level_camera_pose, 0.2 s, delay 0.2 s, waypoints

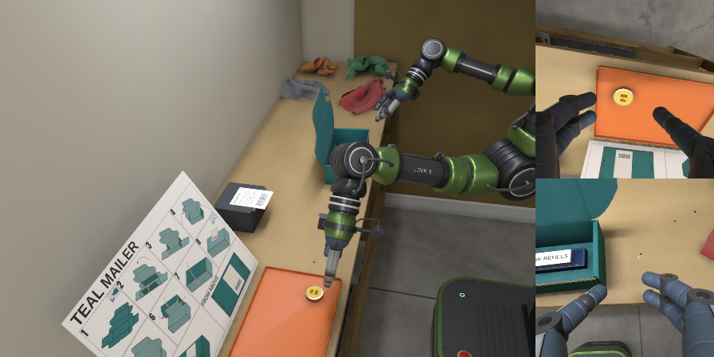R 300 708 1322, -61 77 19, 27 -3 96, 39, tips 0 -29 145, 12 27 146, -12 28 147. L 64 707 666, -17 99 4, -24 0 -97, 63, tips 0 41 146, 12 -40 146, -12 -39 146. Base. Camera 1674, -6 58 82, 100 10 0
R575677580439577519527497596039t500500500i500500500m500500500 L516677417483599504476500403063t500500500i500500500m500500500 B500500500

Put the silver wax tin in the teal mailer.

Rt500499499m500500499 L513680417483598504476500403064m500501500
